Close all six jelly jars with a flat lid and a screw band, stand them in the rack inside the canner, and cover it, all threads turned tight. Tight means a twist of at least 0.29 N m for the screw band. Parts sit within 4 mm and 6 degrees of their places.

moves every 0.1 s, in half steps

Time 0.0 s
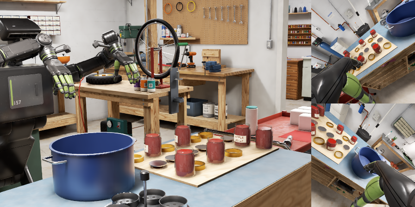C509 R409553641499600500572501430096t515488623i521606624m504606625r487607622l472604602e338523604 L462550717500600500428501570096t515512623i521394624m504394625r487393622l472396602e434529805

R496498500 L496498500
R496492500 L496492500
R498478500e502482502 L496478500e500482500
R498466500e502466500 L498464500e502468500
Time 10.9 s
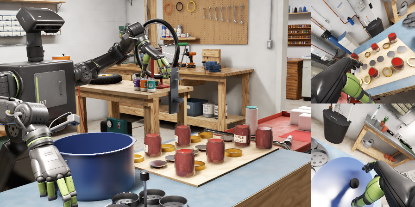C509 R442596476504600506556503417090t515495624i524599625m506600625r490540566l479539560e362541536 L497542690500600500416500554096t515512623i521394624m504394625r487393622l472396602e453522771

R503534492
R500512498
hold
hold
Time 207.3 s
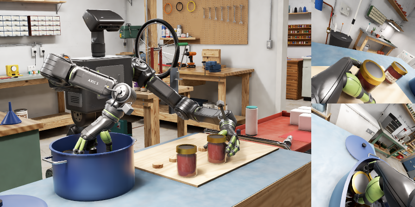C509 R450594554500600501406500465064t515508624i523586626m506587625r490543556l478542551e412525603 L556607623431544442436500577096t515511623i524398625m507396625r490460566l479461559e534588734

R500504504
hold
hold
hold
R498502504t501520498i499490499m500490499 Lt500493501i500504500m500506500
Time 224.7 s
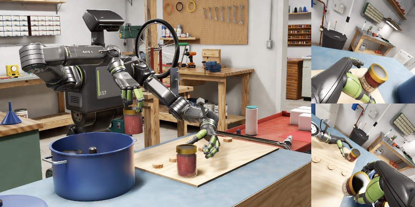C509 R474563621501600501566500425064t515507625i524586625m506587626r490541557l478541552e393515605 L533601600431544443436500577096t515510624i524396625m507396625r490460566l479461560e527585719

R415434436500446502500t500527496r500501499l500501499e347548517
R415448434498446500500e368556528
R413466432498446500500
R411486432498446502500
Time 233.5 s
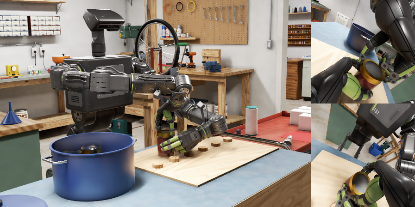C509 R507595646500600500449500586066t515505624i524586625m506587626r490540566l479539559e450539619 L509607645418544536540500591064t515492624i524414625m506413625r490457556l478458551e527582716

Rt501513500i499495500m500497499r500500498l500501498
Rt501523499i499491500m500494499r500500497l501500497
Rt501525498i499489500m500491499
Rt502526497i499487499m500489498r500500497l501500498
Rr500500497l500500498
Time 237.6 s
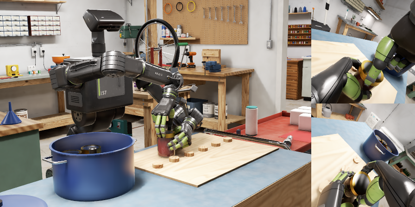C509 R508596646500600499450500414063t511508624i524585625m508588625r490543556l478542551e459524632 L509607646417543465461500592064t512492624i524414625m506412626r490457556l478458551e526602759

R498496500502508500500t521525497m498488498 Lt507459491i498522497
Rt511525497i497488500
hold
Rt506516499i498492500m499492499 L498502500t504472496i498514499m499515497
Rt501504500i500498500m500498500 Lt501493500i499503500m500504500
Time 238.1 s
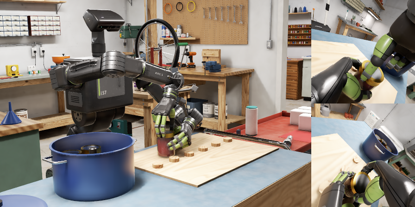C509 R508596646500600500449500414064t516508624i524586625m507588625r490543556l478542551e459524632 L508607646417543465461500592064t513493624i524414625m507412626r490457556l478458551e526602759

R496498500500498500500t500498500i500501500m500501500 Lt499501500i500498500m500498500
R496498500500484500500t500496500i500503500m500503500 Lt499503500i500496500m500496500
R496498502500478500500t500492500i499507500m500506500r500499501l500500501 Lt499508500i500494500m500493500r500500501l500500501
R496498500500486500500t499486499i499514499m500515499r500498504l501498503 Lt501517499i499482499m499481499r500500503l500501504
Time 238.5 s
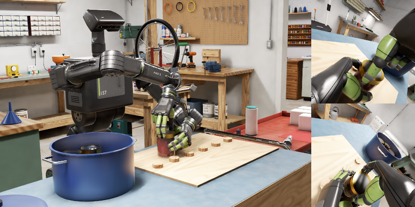C509 R508596646500600500459500409075t516502625i524591625m507593626r490543556l478542551e458524631 L509608646418543464460500592076t512499624i525409626m507407626r490457556l478458551e526602760

R498498500t499489500i499514499m499511500r500499503l500499503 L498496500500498500500t502514499i499486499m500486499r500501503l500501503
Rt499494500i500507500m499504500r500498506l501498505 Lt502507500i499493500m500494500r500502507l501502505
Ri500500501r500499504l500499503 L498498500m500503500r500501504l500501503
Ri500497501m500497500 Lt501498501r500500504l500500503
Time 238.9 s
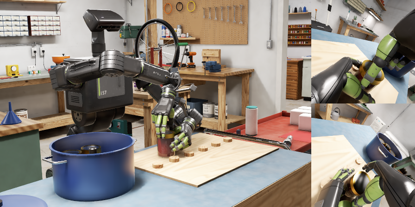C509 R508596646500600500460500409090t515495625i524601625m506600626r490540562l478539556e458524630 L509608646418543463459500591096t514510624i524398625m506397625r490459563l478460556e526602760

Rr500500502l500500502 Lt501498501r500500502l500500502
Ri500499500r500500502 L494498498r500500502
Rr500500502 L494498496l501500501
Rt501498499r500500502l501500502 Lt501499500r500500502l501500501
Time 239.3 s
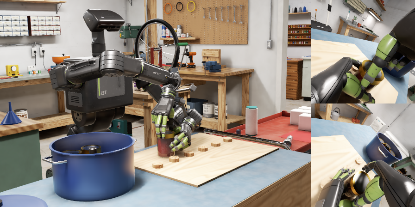C509 R508596646500600500460500409088t514496625i524599626m506600625r490540564l478540558e458524630 L508608646418543463459500591095t515508624i524398626m506398625r490459565l478460558e526602760

Rt501497499r500500502 L496498498r500501501
Lr500501501
Rt501499500m500499500 Lt501501500i500499500m500499500l500501501
R496498498t501512500i500489500m500488500 L502496502t501503499i500498499m500497500
R492500497 L508494505t501504499
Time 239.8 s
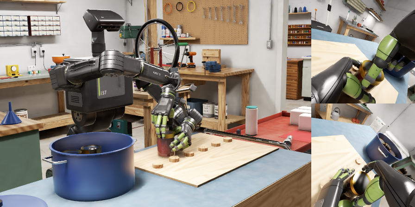C509 R508596646500600500460500409078t515500625i524594626m506593626r490540566l479539559e458524630 L509607646418543463459500591096t516509624i523399626m506397625r490460566l479461560e526602760

Rt501511500i500490500m500488500 L523488510502500498500t500503499
Rt500511500i500490500m500489500 L537478517502500496500t499501500
Rt500501500i500495500m500500499 L552462524503500490500
Rt500511500i500498500m500496499r500500499l500500499 L562446527507500483500
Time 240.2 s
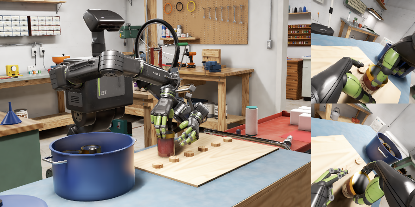C509 R507596646500600500459500409066t515505624i524586626m506587625r490540566l479539559e457524630 L519602650420548464459500591096t515511623i523400626m506396625r490460566l479461560e530598762

Rt501522499i499494500m500492499r500500497l500500497 L568430529510500477500
R496498500t502529497i499490500m500487499 L568418531514502471500
R496494498m500487498r500500497 L558424528512502473500
R494488496i499488499m500486497r500500497l501501498 L546438521510500477500
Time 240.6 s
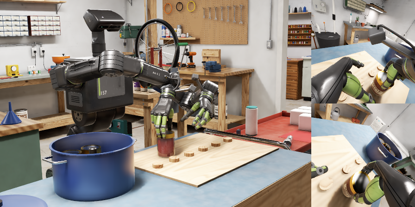C509 R507596646500600500460500409064t515509625i524587626m506588625r490540563l479539557e457523630 L534586657431566469459500591096t515510624i523400626m506396625r490460566l479461560e541585763

R489472491500494500500t501526496l501501498 L527458514507500483500
R481456481500486500500r500500497l501501498 L513476507503500492500
R465438464500474500500m500486498r500500497l500500498 L502488504502500496500
R452426449500464500500
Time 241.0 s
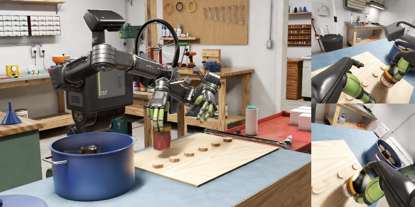C509 R502586640500600500474500403064t516508624i524587625m506587625r490540559l479540554e450518625 L538582659436571471459500591096t515510624i523400626m506396625r490460566l479461560e544580763

R441420436500456500500r500501497l500500498e396428454
R434418427500450500500e374430455
R432416425500446500500e356456452
R430418423500444500500r499501499l500501499e346482457
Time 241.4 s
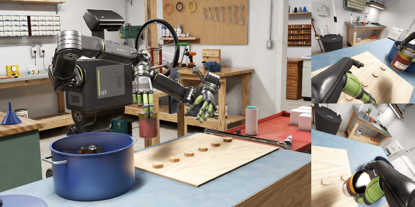C509 R489568623500600501513501401064t516508624i524587625m506587625r490541557l479540552e423505614 L537582658436571471459500591096t515510624i523400626m506396625r490460566l479461560e544580763

R430422423498446500500e345508463
R430426423498446500500e350530473 L498498500
R428444419500446502500r500501499l500501499e356548483
R426464415500444502500e363560494
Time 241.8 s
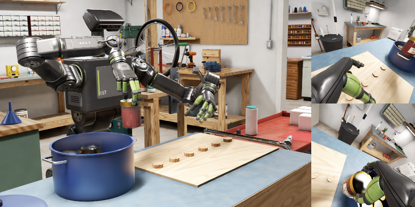C509 R473555605500600501552501414064t516508624i524587625m506587625r490542556l478542551e389510607 L537582658436571471459500591096t515510624i523400626m506396625r490460566l479461560e544580763

R430486419498448500500e384564503
R437504428498456500500e408560509
R450512446498466500500e435546511
R467510464498478500500
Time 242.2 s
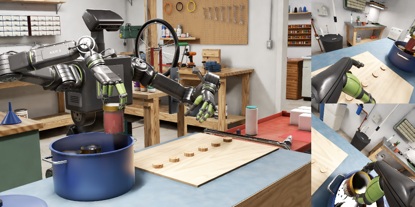C509 R461557590501600500575500434064t515508624i524587625m506587625r490542556l478542551e368523609 L537582658436571471459500591096t515510624i523400626m506396625r490460566l479461560e544580763

R483502483498488500500
R494498496
R498494502500498500500
R500494504
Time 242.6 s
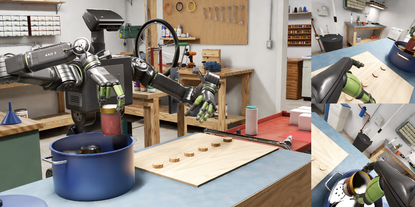C509 R460557589501600500578500437064t515508624i524587625m506587625r490542556l478542551e365525609 L537582658436571471459500591096t515510624i523400626m506396625r490460566l479461560e544580763

hold
hold
hold
R500494506 L502498506
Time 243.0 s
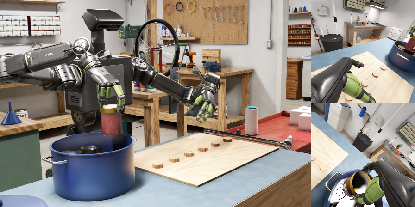C509 R460557589501600500578500437064t515508624i524587625m506587625r490542556l478542551e365525609 L537582658436571471459500591096t515510624i523400626m506396625r490460566l479461560e544580763

R501494508
R500494506
hold
hold
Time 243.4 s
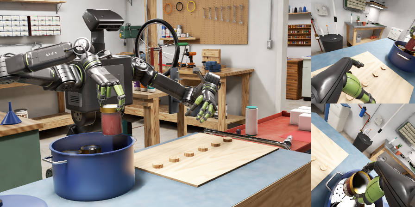C509 R460557589501600500578500437064t515508624i524587625m506587625r490542556l478542551e365525609 L537582658436571471459500591096t515510624i523400626m506396625r490460566l479461560e544580763

hold
hold
R500504504t500526497i499488500r500501500
R500516504500500502500
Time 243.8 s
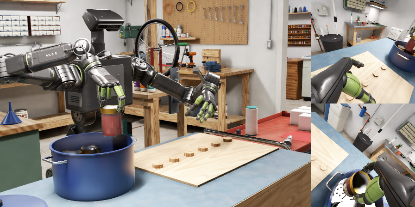C509 R460559589500600500578500437064t515508625i524587625m506587625r490543556l478542551e365525609 L537582658436571471459500591096t515510624i523400626m506396625r490460566l479461560e544580763

R500536502
R500554502
R498574502
R498584502
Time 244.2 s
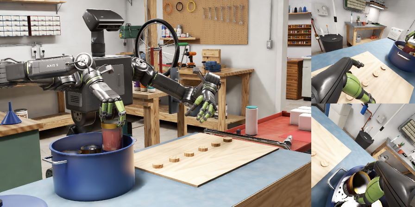C509 R460573589499600501578501437064t515508625i524587626m506587625r490543556l478542551e364529609 L538582658436571471459500591096t515510624i523400626m506396625r490460566l479461560e544580763

R498584504
R498576504498500500500e502512498
R498560502
R500544504
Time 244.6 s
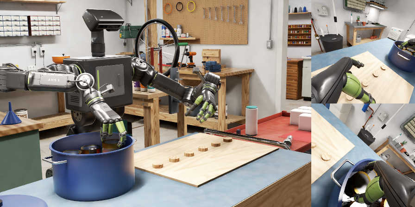C509 R460590589499600500578500437064t514508625i524587626m506587625r490543556l478542551e364533609 L537582658436571471459500591096t515510624i523400626m506396625r490460566l479461560e544580763

R500532504
R500522502
R500512502
R498504502
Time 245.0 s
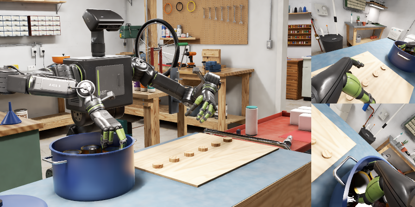C509 R460595589500600500577500437064t514508625i524587626m506587625r490543556l478542551e365535608 L537582658436571471459500591096t515510624i523400626m506396625r490460566l479461560e544580763

R498500504
hold
Rt502526496
hold
R498502502t502520498i499491500m500489499
Rt501507500i500497500m500496500
Rt500499500i500501500m500501500
Rt500497500i500503500m500503500
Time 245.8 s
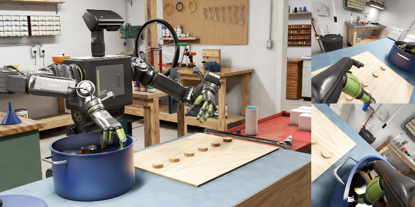C509 R460595589500600500578500437066t514507624i524588626m506588625r490543556l478542551e365535608 L537582659436571471459500591096t515510624i523400626m506396625r490460566l479461560e544580763

Rt500495500i500505500m500505500
R498500502500498500500t500493500i500506500m500506500r500498503l501498502
R500498502t500495500i500503500m500503500r500499503l500499503
R500498502500500500500t501497500r500498507l500499504
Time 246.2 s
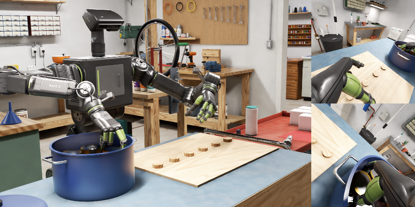C509 R460596589499600500578500437077t514501624i524594626m506594625r490542558l478541553e365535608 L538582658436571471459500591096t515510624i523400626m506396625r490460566l479461560e544580763

Rm500499500r500499504l500499503
Rl501497504
Rm500499500r500500502l501498503
R498496502l501499504
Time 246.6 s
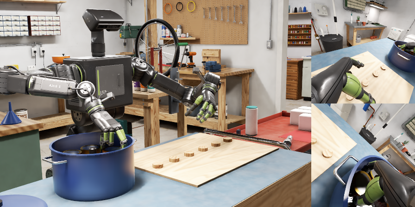C509 R460596589499600500578500437078t515500624i524593626m506593625r490541563l479538557e365535608 L537582658436571471459500591096t515510624i523400626m506396625r490460566l479461560e544580763

Rr500500502l500500502
Rr500500502
Rt499500500
Rl500501501
hold
R500490500500502500500r500499501
R500476500500504500500
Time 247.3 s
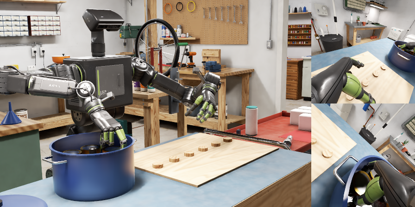C509 R460595589499600500578500437077t515501625i524593626m506593625r490541566l478539560e365535608 L537582659436571471459500591096t515510624i523400626m506396625r490460566l479461560e544580763

R498454500500508500500
R494432500500514500500
R483422489500518500500
R468426472500520500500
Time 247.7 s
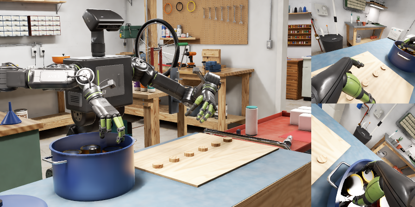C509 R458582588500600500571500430077t515501625i524593626m506593625r490540566l479539560e364533609 L538582659436571471459500591096t515510624i523400626m506396625r490460566l479461560e544580763

R448444454500522500500
R429468435500524500500
R416486424500524500500
R410496418500524500500
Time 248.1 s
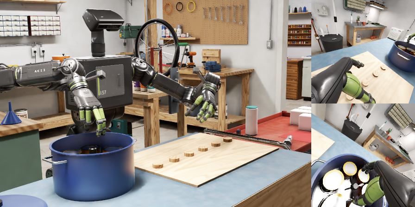C509 R444574574500600500557500418077t515501625i524593626m506593625r490540566l479539560e356535613 L537582659436571471459500591096t515510624i523400626m506396625r490460566l479461560e544580763

R408498417500524500500
R407498415498522502500
R410498416498522502500
R410498416500524500500
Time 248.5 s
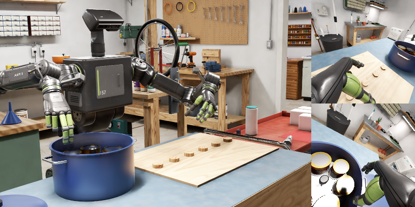C509 R424574554500600500542501409077t515501625i524593626m506593625r490540566l479539560e350539617 L537582658436571471459500591096t515510624i523400626m506396625r490460566l479461560e544580763

R408498417500524500500
R410496418498524500500
R412496418498524500500
R412496416498522500500
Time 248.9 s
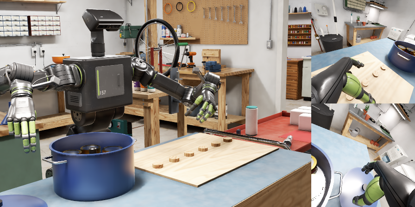C509 R404574535500600501525501403077t515501625i524593626m506593625r490540566l479539560e350539617 L537582658436571471459500591096t515510624i523400626m506396625r490460566l479461560e544580763

R416506424498522502500e521484484 Le500502498
R429522435498524502500
R444540448496524500500
R464570469498524500500
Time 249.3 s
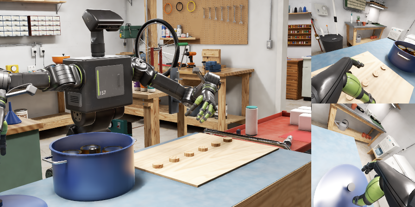C509 R387580519500600501507501400077t515501625i524593626m506593625r490540566l479539560e355537614 L537582658436571471459500591096t515510624i523400626m506396625r490460566l479461560e544580763

R483582483498522500500
R496580494498518500500
R500562502498512500500
R500540504498508502500
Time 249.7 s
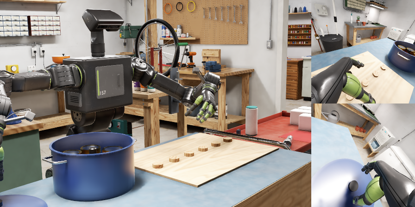C509 R385597517500600500494500400077t515501625i524593626m506593625r490540566l479539560e357539612 L537582658436571471459500591096t515510624i523400626m506396625r490460566l479461560e544580763

R502518504
R502504504
hold
hold
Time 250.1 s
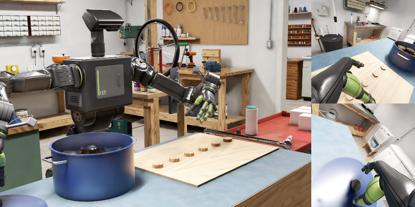C509 R385600517499600500492500400077t515501625i524593626m506593625r490540566l479539560e358539612 L537582658436571471459500591096t515510624i523400626m506396625r490460566l479461560e544580763

R498502504t500505500i500495500m500494500
R498510504t500511500i500489500m500488500
R500520504t500511500i500489500m500488500
R500528502500500498500t500511500i500489500m500488500
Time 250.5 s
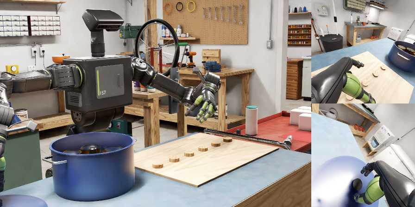C509 R385604517500600500492500400056t515511625i524583626m506582625r490540566l479539560e358540611 L537582658436571471459500591096t515510624i523400626m506396625r490460566l479461560e544580763

R498532502t500510500i500489500m500488500
R498528504t500510500i500488500m500488500
R500518504500500500500t500509500i500487500m500488500
R500510504t500510500i500488500m500494500
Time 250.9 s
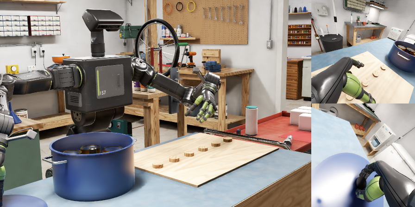C509 R385610517500600500492500400033t515521625i524569626m506569626r490540566l479539560e359541611 L537582658436571471459500591096t515510624i523400626m506396625r490460566l479461560e544580763

Rt500510500i500498500m500500499
Rt501507498i499496498m500496498r500500499l500500499
Rt503522493i498489496m499488495r500500497l500500497
R500498502t504534486i497480493m499480492l501500497
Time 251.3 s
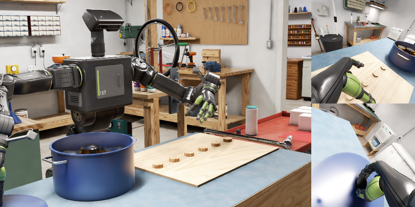C509 R385610517500600500492500400030t515523624i524568625m506568625r490540564l478539558e359541611 L537582658436571471459500591096t515510624i523400626m506396625r490460566l479461560e544580763

R500492502t504537485i497479493m499480492r500500497e506492498 Le500500500
R500484502t504538485i497479493m500480492r500500497l501501498
R500468502r500500497l501500498
R500450504500498500500r500500497l500500498
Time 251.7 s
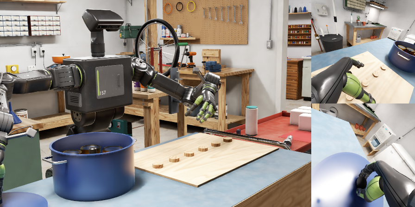C509 R384607517500600500492500400029t514523624i525567625m507568625r490540561l479540556e359540611 L537582658436571471459500591096t515510624i523400626m506396625r490460566l479461560e544580763

R500426506500494500500r500500497l500500498
R500408504500492500500
R500396504500490500500t505538484r500501497l500501498
R502388504500488500500
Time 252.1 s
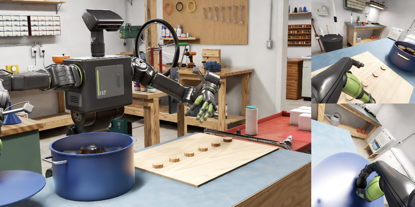C509 R385587517500600501499501400029t514523624i525567625m508568625r491540558l479540553e356538613 L537582658436571471459500591096t515510624i523400626m506396625r490460566l479461560e544580763

R504388506500486500500
R509392509500486500500r499501499l500501498
R524410522500486500500
R541432537500486500500
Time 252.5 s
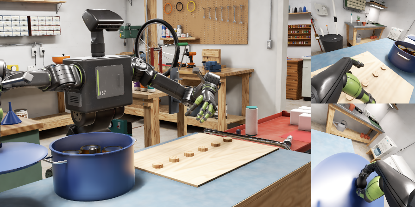C509 R388567520500600501510501400029t514524624i525567625m508568625r490541557l478542551e356534613 L537582658436571471459500591096t515510624i523400626m506396625r490460566l479461560e544580763

R560458552500486500500t506538485r500502499
R575478563500486500500
R583488570500486500500
R586494572500486498500e493496509
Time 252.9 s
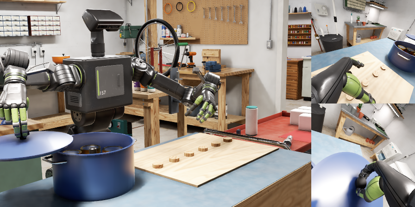C509 R405563533500600500521500402029t516523624i525567625m508567625r490543556l478542551e353535615 L537582658436571471459500591096t515510624i523400626m506396625r490460566l479461560e544580763

R588494572500486498500
R588492574500486500500
R590496576502486500500
R588496572502486498500
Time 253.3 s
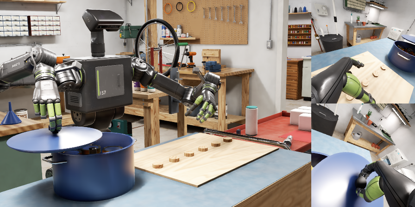C509 R424563549500600500531500405029t516523624i525567625m508567625r490543556l478542551e354534614 L537582658436571471459500591096t515510624i523400626m506396625r490460566l479461560e544580763

R581496568500486498500
R573500563500488500500
R558504550500490500500
R541506535500492500500
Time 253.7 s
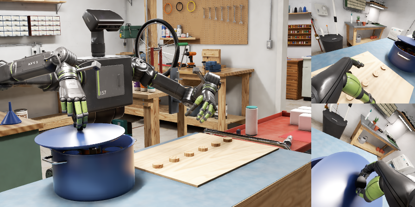C509 R439565561500600500539500408029t516523624i525567625m508567625r490543556l478542551e358532612 L538582658436571471459500591096t515510624i523400626m506396625r490460566l479461560e544580763

R522504520
R509500509
hold
R500496504500498500500
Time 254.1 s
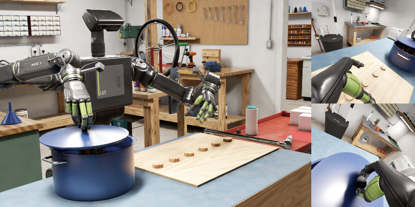C509 R441566563500600500540500408029t516523624i525567625m508567625r490543556l478542551e359531611 L537582658436571471459500591096t515510624i523400626m506396625r490460566l479461560e544580763

hold
hold
R501494510
R503496516
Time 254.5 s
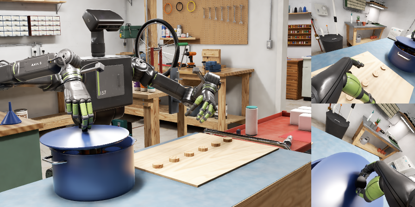C509 R441566564500600500541500409029t516523624i525567625m508567625r490543556l478542551e359532611 L537582658436571471459500591096t515510624i523400626m506396625r490460566l479461560e544580763

R508500527
R513502535
R513504539e504490500
R513506539500500502500
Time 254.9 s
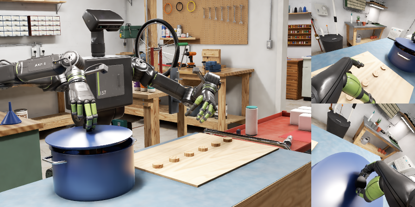C509 R444568571500600500541500409029t516523624i525567625m508567625r490543556l478542551e359531611 L537582658436571471459500591096t515510624i523400626m506396625r490460566l479461560e544580763

R510510531
R508514521
R503514512
R500514506
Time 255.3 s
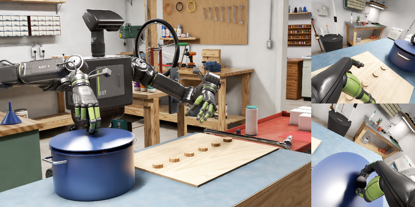C509 R445573574499600500541501409029t516523624i525567625m508567625r490543556l478542551e360531611 L537582658436571471459500591096t515510624i523400626m506396625r490460566l479461560e544580763

R500510502
R500506502
hold
R500498504498500500500
